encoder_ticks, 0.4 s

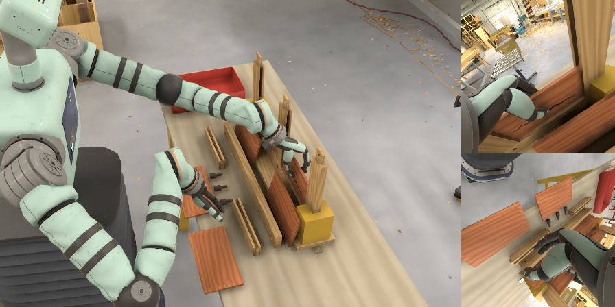R joints 40 48 -42 133 75 -114 0, 416 -169 136, 60 -46 -66, 7 85 -53, 40, tips 13 13 104, 18 66 105, 3 66 105. L joints 68 9 -41 56 48 -76 84, 646 -40 124, 4 -30 -95, -99 -13 0, 13, tips 13 -27 104, 18 -52 106, 3 -53 106. Torso joints 306. Base. Camera 335 -989 1075, 10 74 -67, 99 -14 0
2507,2590,1571,3564,2904,754,2049,40,13,13,104,18,66,105,3,66,105,2824,2147,1586,2682,2591,1179,3006,13,13,-27,104,18,-52,106,3,-53,106,306,0,0,2048

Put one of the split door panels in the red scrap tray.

2486,2629,1539,3594,2877,794,1859,40,13,13,104,18,66,105,3,65,105,2823,2148,1586,2684,2590,1178,3007,0,15,-43,98,17,-41,101,3,-48,103,306,0,0,2048
